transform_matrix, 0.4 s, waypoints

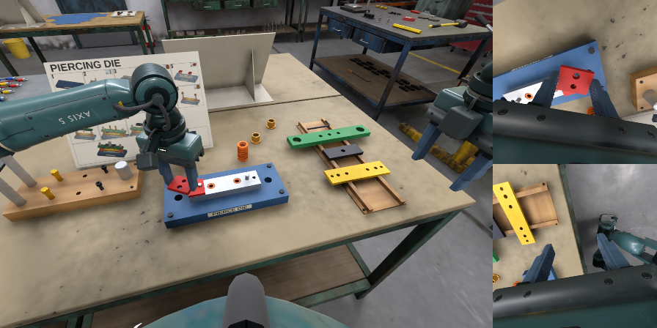R 388 -331 213, -1 0 -100, -96 -27 1, 68. L 440 142 122, -1 1 -100, 31 95 0, 50. Base. Head 0 43. Camera 112 0 480, 73 0 -68, 0 -100 0
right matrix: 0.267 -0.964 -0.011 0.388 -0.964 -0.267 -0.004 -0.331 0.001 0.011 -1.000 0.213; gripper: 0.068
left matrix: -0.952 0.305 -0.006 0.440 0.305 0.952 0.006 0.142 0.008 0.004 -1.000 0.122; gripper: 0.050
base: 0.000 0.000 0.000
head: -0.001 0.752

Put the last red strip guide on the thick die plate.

right matrix: 0.267 -0.964 -0.011 0.388 -0.964 -0.267 -0.003 -0.331 0.000 0.011 -1.000 0.213
left matrix: -0.635 0.772 -0.001 0.484 0.772 0.635 0.005 0.055 0.004 0.002 -1.000 0.110; gripper: 0.040
